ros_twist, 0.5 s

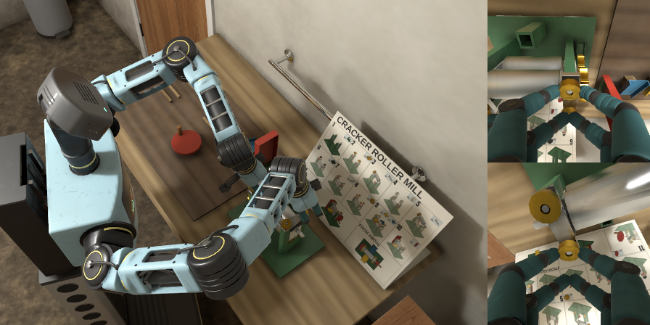R 568 -135 1015, 34 0 -94, -2 100 0, 20, tips 18 -18 130, 19 18 131, -19 7 127, -19 -5 127. L 463 -20 1014, 32 12 -94, -36 93 0, 19, tips 18 19 131, 19 -17 130, -19 -6 127, -19 7 127. Base. Camera 244 -687 2119, 15 55 -82, 96 -26 -1

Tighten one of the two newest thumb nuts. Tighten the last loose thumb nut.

right_twist: {linear: {x: 0.000, y: -0.001, z: 0.000}, angular: {x: 0.00, y: 0.00, z: 0.00}}
right_gripper: {position: 0.034}
right_thumb: {thumb_x: 0.000, thumb_y: -0.035, thumb_z: 0.007}
right_index: {index_x: 0.002, index_y: 0.052, index_z: 0.015}
right_middle: {middle_x: 0.000, middle_y: 0.034, middle_z: 0.009}
right_ring: {ring_x: 0.000, ring_y: -0.035, ring_z: 0.009}
left_twist: {linear: {x: -0.001, y: -0.002, z: 0.000}, angular: {x: 0.00, y: 0.00, z: 0.00}}
left_gripper: {position: 0.034}
left_thumb: {thumb_x: 0.000, thumb_y: 0.040, thumb_z: 0.009}
left_index: {index_x: 0.000, index_y: -0.048, index_z: 0.013}
left_middle: {middle_x: 0.000, middle_y: -0.034, middle_z: 0.010}
left_ring: {ring_x: 0.000, ring_y: 0.032, ring_z: 0.007}
cmd_vel: {linear: {x: 0.000, y: 0.000}, angular: {z: 0.000}}
